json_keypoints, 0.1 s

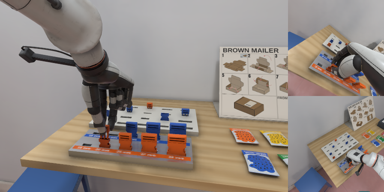R 487 -176 83, 4 0 -100, 99 -12 4, 6, tips 22 52 176, 34 80 178, 9 79 178, -14 60 80, -31 59 72. Base. Camera 3 -318 318, 95 7 -30, 7 -100 -1
{"arm": {"points": [483.0, -175.8, 202.8, 474.3, -174.5, 82.4, 500.3, -177.7, 83.3], "thumb": [21.6, 52.3, 176.4], "index": [33.9, 80.1, 177.8], "middle": [8.5, 79.4, 177.7], "ring": [-14.2, 60.2, 79.7], "little": [-31.2, 59.3, 72.1]}, "base": [0.0, 0.0, 0.000]}

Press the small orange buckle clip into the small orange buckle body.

{"arm": {"points": [483.5, -175.5, 197.9, 477.7, -174.6, 77.6, 497.6, -177.0, 78.3], "thumb": [22.5, 64.3, 172.2], "index": [32.6, 73.9, 175.2], "middle": [8.1, 73.0, 174.8], "ring": [-14.4, 60.5, 79.6], "little": [-30.6, 59.3, 72.0]}}
